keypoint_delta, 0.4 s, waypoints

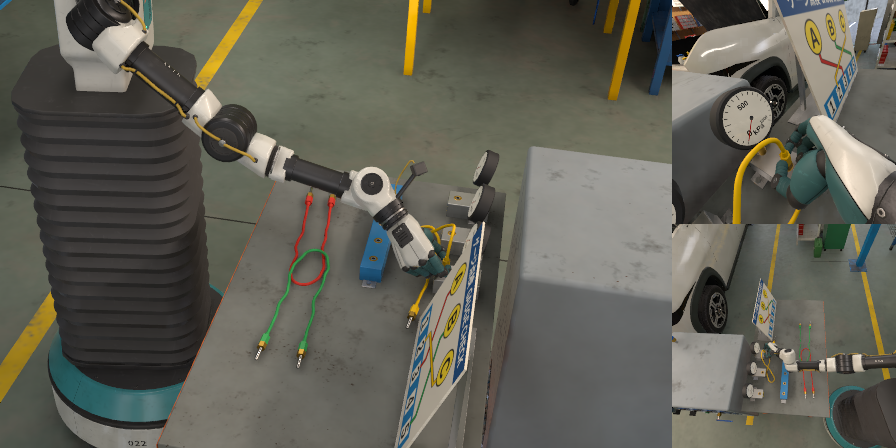R 257 1166 1411, 72 69 5, 7 -1 -100, 3, tips 20 34 105, 18 59 107, 6 45 63, -10 43 56, -22 42 51. Base. Camera 1214, 2 60 80, 100 -3 0

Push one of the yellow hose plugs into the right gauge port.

R499503501498501496498501505t500515493i504483489m500500500r500499500l500500500 B500500500
